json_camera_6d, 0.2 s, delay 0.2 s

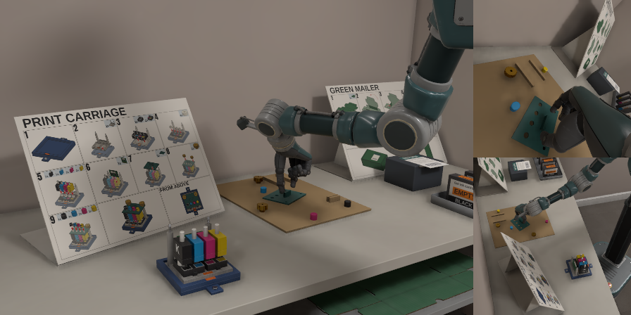R 134 73 1283, -1 96 26, 59 -21 78, 25, tips 15 19 124, 15 74 125, 7 44 75, -10 41 66, -21 39 60. Base. Camera 445, 1 -97 -26
{"arm": {"position": [0.134, 0.073, 1.283], "rotation": [-0.805, -0.165, 0.569, 0.593, -0.207, 0.778], "gripper": 0.025, "thumb": [0.015, 0.019, 0.124], "index": [0.015, 0.074, 0.125], "middle": [0.007, 0.044, 0.075], "ring": [-0.010, 0.041, 0.066], "little": [-0.021, 0.039, 0.060]}, "base": [0.000, 0.000, 0.000]}

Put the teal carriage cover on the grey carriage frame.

{"arm": {"position": [0.134, 0.084, 1.287], "rotation": [-0.820, -0.158, 0.550, 0.572, -0.218, 0.791], "gripper": 0.024, "thumb": [0.015, 0.019, 0.124], "index": [0.015, 0.074, 0.125], "middle": [0.006, 0.044, 0.074], "ring": [-0.010, 0.041, 0.066], "little": [-0.021, 0.039, 0.059]}, "base": [0.000, 0.000, 0.000]}
